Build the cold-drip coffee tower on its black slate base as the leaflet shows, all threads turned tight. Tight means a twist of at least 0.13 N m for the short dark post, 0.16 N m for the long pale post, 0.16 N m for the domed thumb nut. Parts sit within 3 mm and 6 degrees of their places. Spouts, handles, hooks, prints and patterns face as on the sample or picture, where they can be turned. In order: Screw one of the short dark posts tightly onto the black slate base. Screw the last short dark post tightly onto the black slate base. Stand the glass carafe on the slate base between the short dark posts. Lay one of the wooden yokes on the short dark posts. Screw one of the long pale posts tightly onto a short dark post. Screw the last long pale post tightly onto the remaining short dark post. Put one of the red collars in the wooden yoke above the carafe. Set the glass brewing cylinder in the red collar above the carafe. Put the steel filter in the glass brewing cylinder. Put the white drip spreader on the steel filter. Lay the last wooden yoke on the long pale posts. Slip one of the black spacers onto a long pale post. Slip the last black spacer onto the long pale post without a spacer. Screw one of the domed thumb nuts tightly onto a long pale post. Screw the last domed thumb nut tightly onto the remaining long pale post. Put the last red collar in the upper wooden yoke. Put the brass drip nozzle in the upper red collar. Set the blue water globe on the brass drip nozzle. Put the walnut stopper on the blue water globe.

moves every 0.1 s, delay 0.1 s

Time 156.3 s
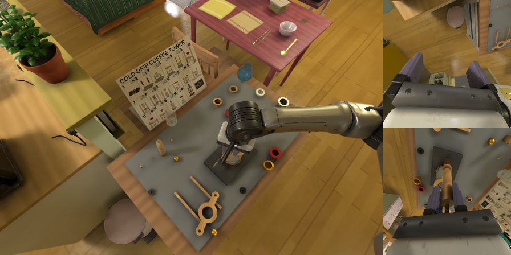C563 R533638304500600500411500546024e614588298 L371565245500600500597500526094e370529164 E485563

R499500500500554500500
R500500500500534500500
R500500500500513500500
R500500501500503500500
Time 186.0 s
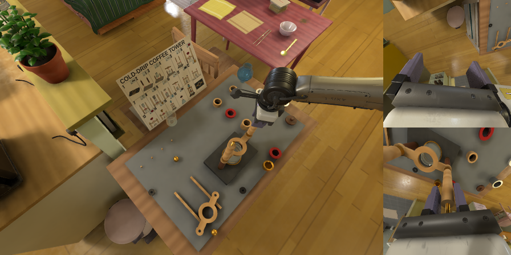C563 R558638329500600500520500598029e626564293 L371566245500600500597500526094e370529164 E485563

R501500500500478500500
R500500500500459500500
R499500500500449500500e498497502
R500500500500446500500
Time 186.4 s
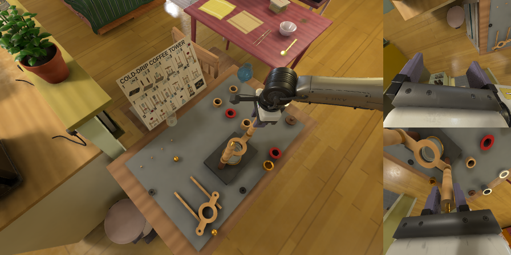C563 R558638329500600500490500599029e627565293 L371566245500600500597500526094e370529164 E485563

R500500500500446500500
R500500499500446500500e501498500
R500500500500446500500
R500500500500446500500
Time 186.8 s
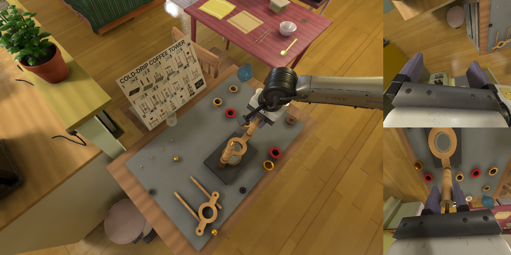C563 R558638329500600500422500562029e626563294 L371565245500600500597500526094e370529164 E485563

R500500500500447500500e500498501
R500500500500447500500
R500500501500446500500e499496501
R501501500500446500500
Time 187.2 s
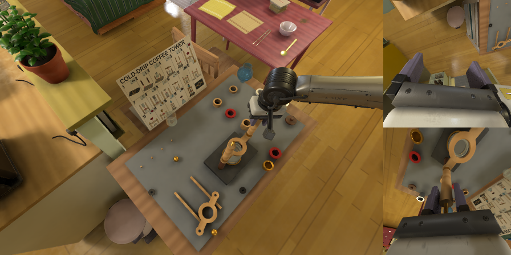C563 R558638329500600500401500488029e626563294 L371566245500600500597500526094e370529164 E485563

R500500500500446500500
R500500500500446500500e499497500 Le501500500
R500499500500446500500
R500499500500447500500
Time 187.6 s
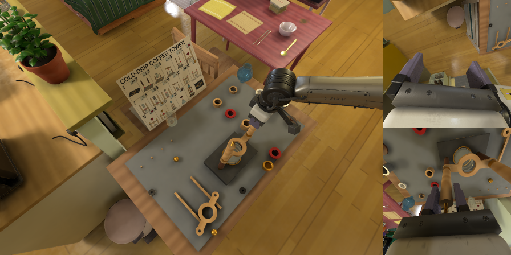C563 R558639329500600500439500421029e626563294 L371566245500600500597500526094e370529164 E485563

R500500500500447500500
R500501500500446500500e500496500
R500500500500446500500
R500499500500446500500
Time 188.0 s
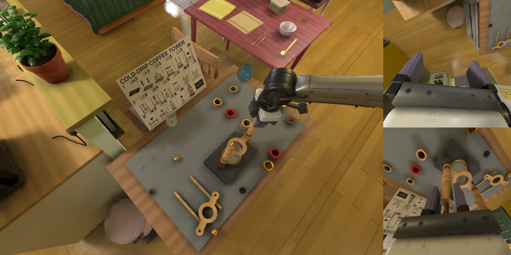C563 R558638329500600500514500401029e626561294 L371566245500600500597500526094e370529164 E485563

R500500500499447500500
R500501500499447500500e499497501 Le501500500
R500500500500446500500
R500500500500446500500
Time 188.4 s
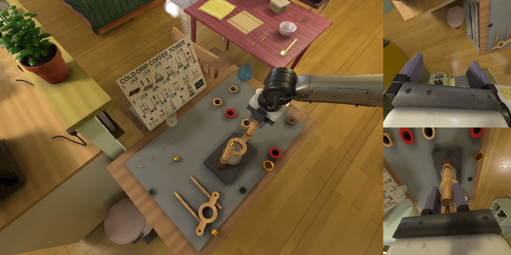C563 R558638329500600500580500440029e625561294 L371566245500600500597500526094e370529164 E485563

R500500500500446500500e500497500
R500500500500446500500
R500499500500447500500
R500500500500447500500e500497500
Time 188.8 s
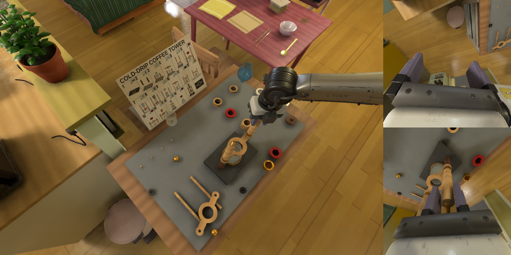C563 R559637329500600500599500515029e625559294 L371565245500600500597500526094e370528164 E485563

R500500500500446500500
R500500500500449500500
R500500500500468500500
hold
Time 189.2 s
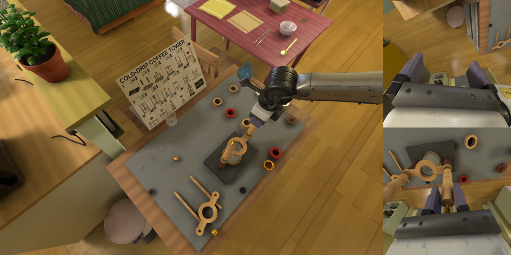C563 R558637329500600500560500580029e625558295 L371565245500600500597500526094e370528164 E485563

hold
R500500500500500500485
hold
hold
hold
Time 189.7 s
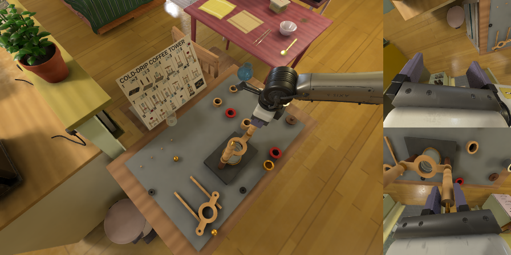C563 R559637329500600500551500586029e625558295 L371565245500600500597500526094e370528164 E485563

hold
hold
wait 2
R499500500500522500500e499499501
R499500500500544500500
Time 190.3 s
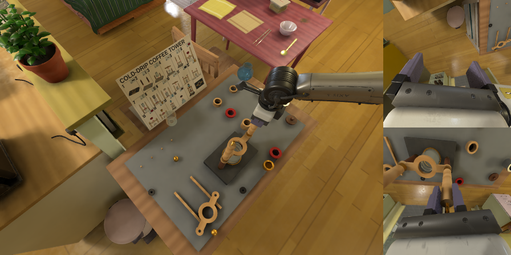C563 R559637329500600500551500586023e625559294 L371565245500600500597500526094e370528164 E485563

R500500499500553500500
R500500499500553500500e500500500
R499500499500554500500 Le499503500
R499500499500554500500
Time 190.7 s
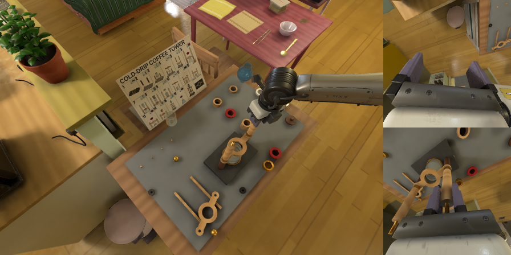C563 R559638329500600500595500532023e625559294 L371565245500600500597500526094e370528164 E485563

R499500499500554500500e500501500
R499500499500554500500
R499500499500554500500
R499500499500554500500e500500500
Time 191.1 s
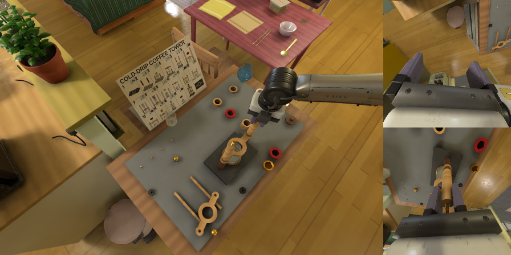C563 R559638329500600500589500455023e625560294 L371565245500600500597500526094e370529164 E485563

R499500499500554500500
R499500499500554500500
R499500499500554500500
R499500500500553500500e500501500
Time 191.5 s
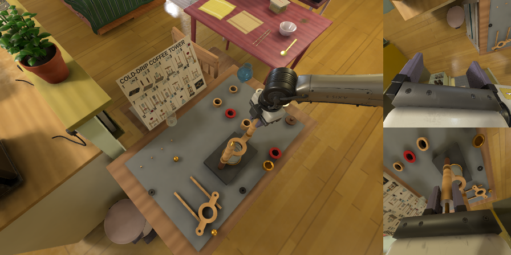C563 R559638329500600500530500405023e626561294 L371566245500600500597500526094e370529164 E485563

R499500500500553500500
R499500500500554500500
R499500499500554500500e501500499
R499500500500554500500
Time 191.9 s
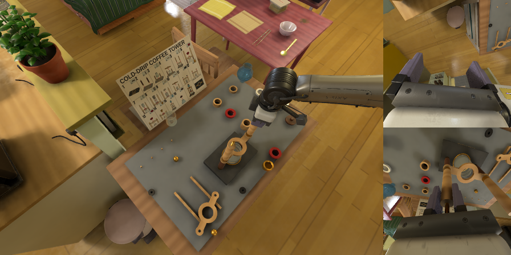C563 R559638329500600500453500411023e626562294 L371566245500600500597500526094e370529164 E485563

R499500500500554500500
R499500500500554500500e500501500
R499500500500554500500
R499500500500554500500
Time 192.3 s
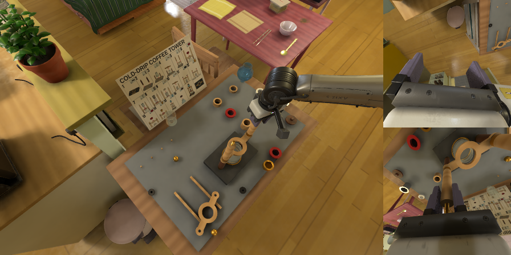C563 R559637329500600500404500471023e626562294 L371565245500600500597500526094e370528164 E485563

R499500500500554500500e500501500
R499500500500554500500
R499500500500554500500
R500500500500553500500e501501500
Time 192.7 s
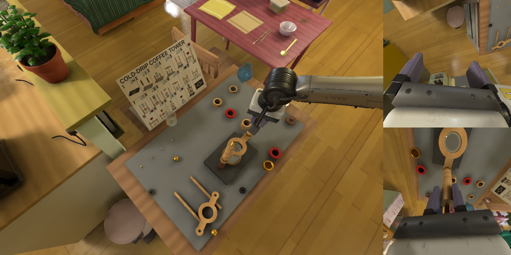C563 R559638329500600500412500548023e626563294 L371565245500600500597500526094e370529164 E485563

R500500500500554500500
R499500500500554500500
R499500500500554500500e500502500
R500500500500550500510
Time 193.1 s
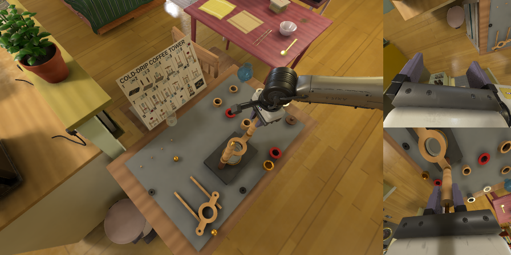C563 R559638329500600500473500596023e626564293 L371565245500600500597500526094e370529164 E485563

R500500500500531500506
R500500500500512500500
hold
R500500500500496500500
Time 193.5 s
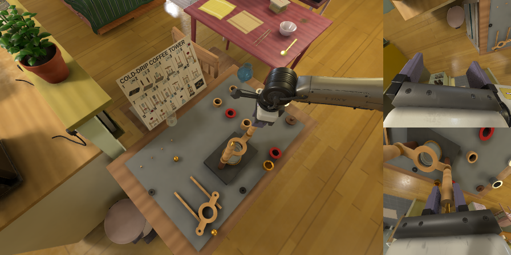C563 R559638329500600500521500598032e627565293 L371565245500600500597500526094e370529164 E485563

R500500500500477500500
R500500500500456500500e499497501
R500500500500446500500
R500500500500444500500
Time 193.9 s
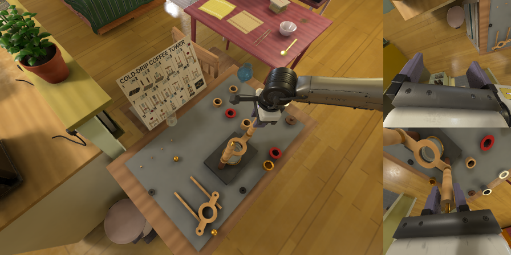C563 R559638329500600500488500599029e627564293 L371565245500600500597500526094e370529164 E485563

R500501499500444500500e499497501
R500500500500444500500
R500499500500444500500
R500500500500444500500e500498501
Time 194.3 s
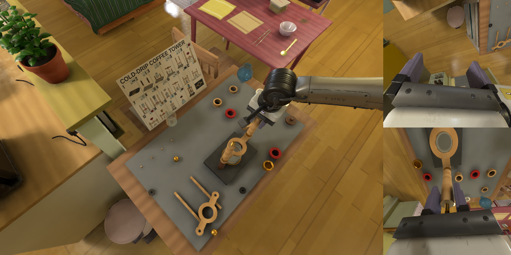C563 R558639329500600500419500559029e626564294 L371566245500600500597500526094e370529164 E485563

R500500500500444500500
R500500500500444500500
R500500500500444500500e499497501 Le500501500
R500500500500444500500
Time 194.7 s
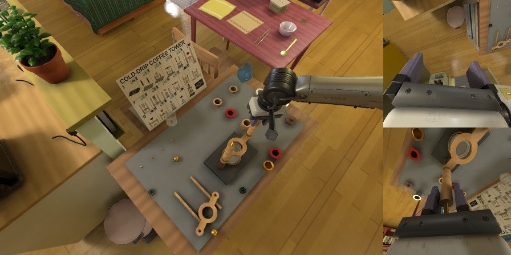C563 R558638329500600500402500480029e626563294 L371566245500600500597500526094e370529164 E485563

R500499501500445500500
R500500500500445500500e498497501
R500500500500444500500
R500500500500444500500
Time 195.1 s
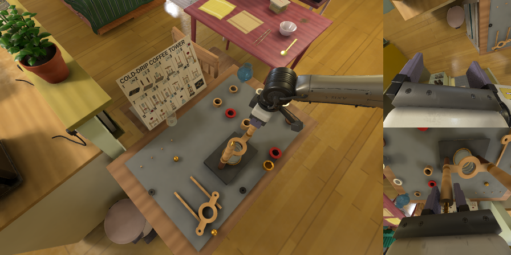C563 R558638329500600500448500415029e626562294 L371565245500600500597500526094e370529164 E485563

R500500499500444500500e500497500
R500500500500444500500
R500500500500444500500
R500501500499444500500
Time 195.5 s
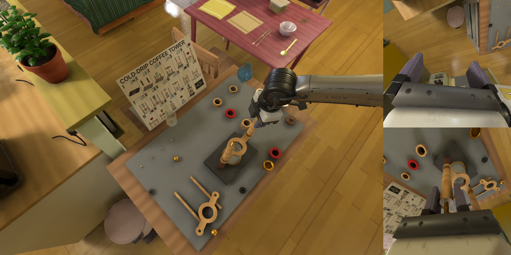C563 R558638329500600500528500404029e625561294 L371566245500600500597500526094e370529164 E485563

R500500500499444500500e499497501 Le500501500
R500500500500445500500
R500500500500444500500
R500500500500444500500e500498500
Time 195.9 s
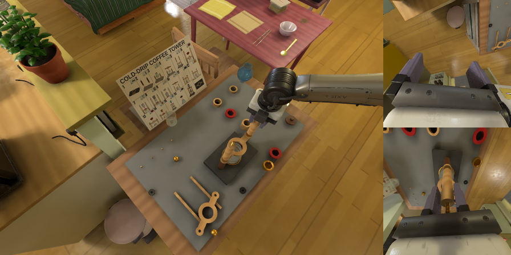C563 R558638329500600500589500455029e625560294 L371566245500600500597500526094e370529164 E485563

R500500500500444500500
R500499500500444500500e500496500
R500500500500444500500
R500500500500448500500
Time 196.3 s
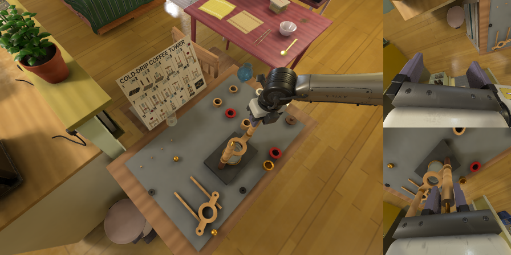C563 R558638329500600500594500535029e625559295 L371565245500600500597500526094e370529164 E485563

R500500500500467500500
R500500500500488500500
hold
R500500500500500500485
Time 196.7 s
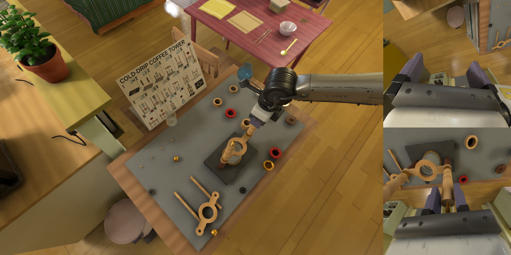C563 R558638329500600500565500576029e625559295 L371565245500600500597500526094e370529164 E485563

hold
hold
hold
hold
hold
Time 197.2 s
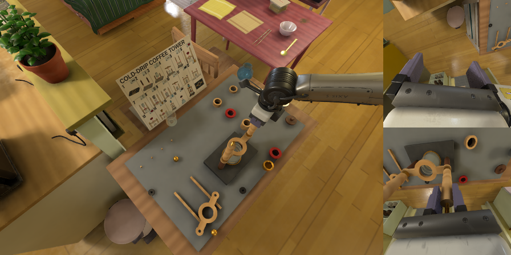C563 R559638329500600500565500576023e625559295 L371565245500600500597500526094e370529164 E485563

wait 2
R499500500500523500500e499499501
R499500500500545500500
R499500500500554500500e500500500
R500500499500554500500
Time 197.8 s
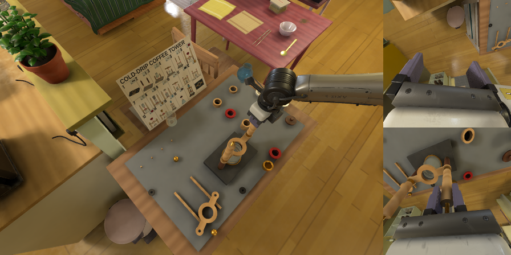C563 R559639329500600500586500552023e625560295 L371566245500600500597500526094e369529164 E485563

R499500499500555500500
R499500499500555500500e500501500
R499500499500555500500
R499500500500555500500e500501500
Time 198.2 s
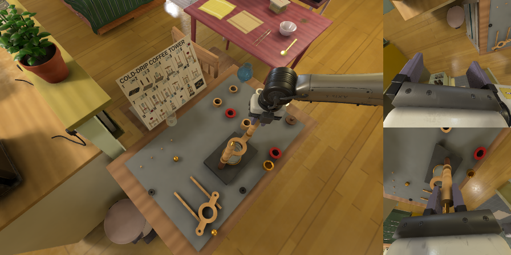C563 R559638329500600500597500475023e625560294 L371565245500600500597500526094e370529164 E485563

R499500499500555500500
R499500499500555500500e500501500
R499500500500555500500
R499500500500555500500
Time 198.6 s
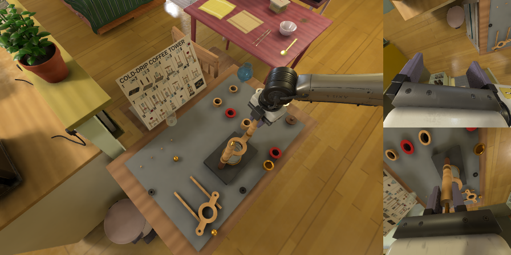C563 R559638329500600500549500413023e625560294 L371565245500600500597500526094e370529164 E485563

R499500499500555500500e500500500
R499500499500555500500
R499500500500555500500
R499500500500555500500e500501500
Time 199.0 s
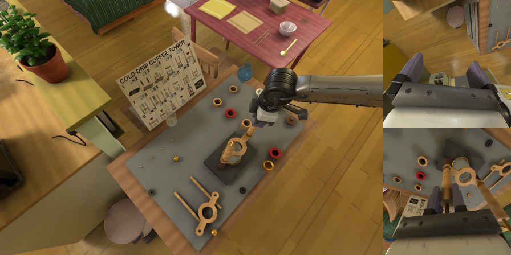C563 R559638329500600500472500404023e626561294 L371565245500600500597500526094e370529164 E485563

R499500500500555500500
R499500500500555500500
R499500500500555500500e501502500
R499500500500555500500
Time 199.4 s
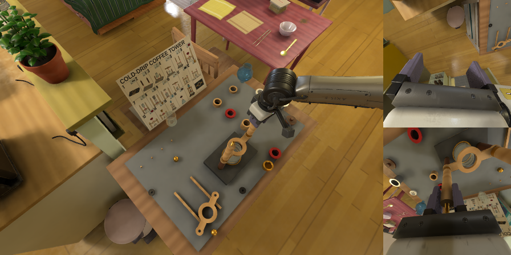C563 R559639329500600500411500454023e626563294 L371566245500600500597500526094e369529164 E485563

R499500500500555500500
R499500500500555500500e501501500
R499500500500555500500
R499500500500555500500
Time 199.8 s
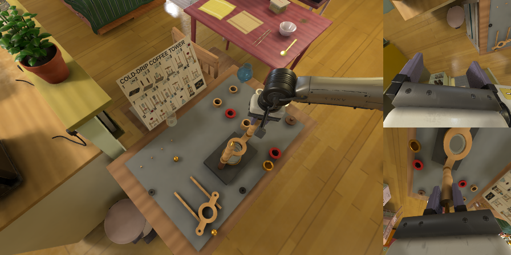C563 R559639329500600500405500531023e626564294 L371566245500600500597500526094e369529164 E485563

R499500500500556500500e501499500
R500500500500556500500
R500500500500556500500
R500500500500552500500
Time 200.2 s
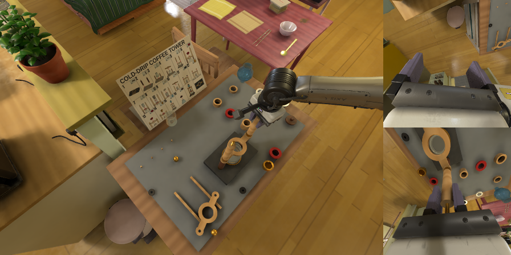C563 R558638329500600500456500590024e626564294 L371565245500600500597500526094e370529164 E485563

R501500500500533500500
R501500500500513500500
hold
hold
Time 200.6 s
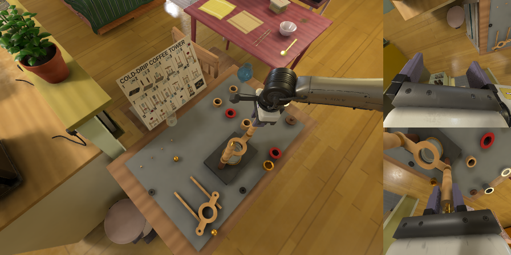C563 R558638329500600500503500600023e627565293 L371565245500600500597500526094e370529164 E485563

hold
hold
R500500500500504500500
R500500500500507500500
R500500500500509500500e499497501
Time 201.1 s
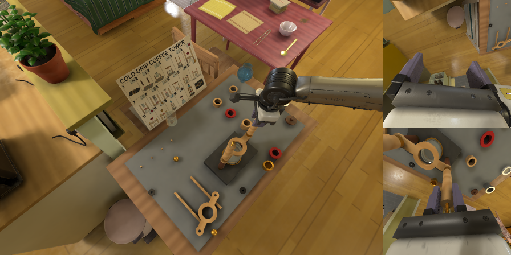C563 R558638329500600500506500600023e627565293 L371565245500600500597500526094e370529164 E485563

R500500500500509500500
R500500500500507500500
hold
hold
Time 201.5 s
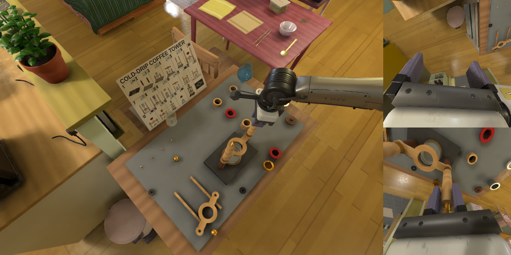C563 R558638329500600500516500599023e626565293 L371566245500600500597500526094e370529164 E485563

R500500499500501500510
hold
hold
hold
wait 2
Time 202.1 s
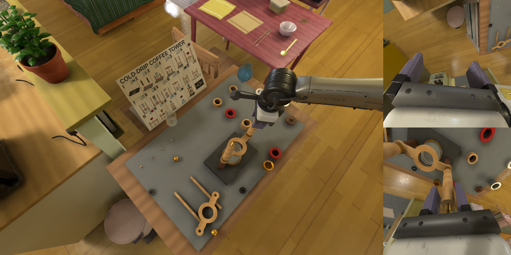C563 R558638329500600500516500599033e626565293 L371566245500600500597500526094e370529164 E485563

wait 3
L500503500500499499500
L499508500500498499500
L498513500501497498500e496513499
L499518501501496497500e494518499
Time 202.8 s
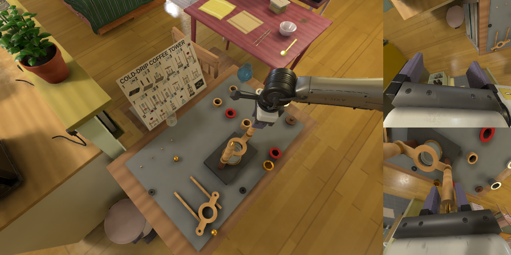C563 R558638329500600500517500599033e626565293 L371567245501600500596499527094e369530164 E485563

L500524502501495495500e492523500
L502528504501494495500e491527502
L505533507501494494500e491530505
L508536510501494494500e491533508
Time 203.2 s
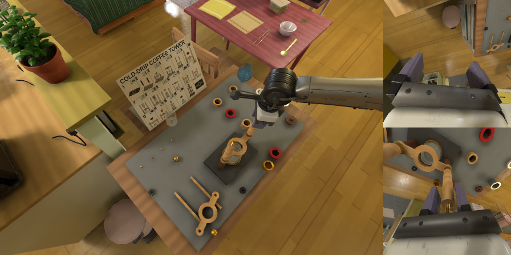C563 R558638329500600500517500599033e626565293 L370577246507600502594493534094e366540164 E485563

L512539514500495494500e490536513
L519540518500496493500e490537518
L525540522499496493500e490537523
L530538525499498495500e492537529
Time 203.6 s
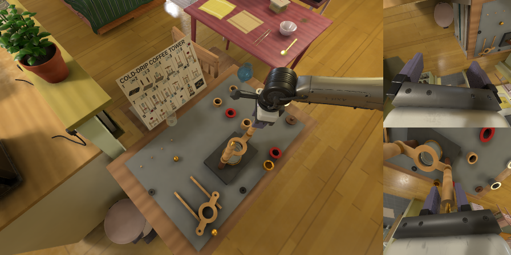C563 R558638329500600500517500599033e627564293 L376593252516599503590484541094e362554169 E485563

L535536527499499496500
L540533528499501497500e496533538
L544529529499502498500e498517543
R500500500 L548525531499503500500e499511547
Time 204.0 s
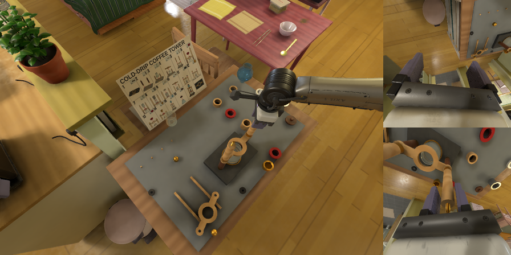C563 R558639329500600500517500599033e626565293 L390609263523597502588478543094e360570183 E485563

L551523529499504501500e503510553
L548519524499505503500e505507550
L542514519500505504500e507500546
L539511517500505505500e507496542
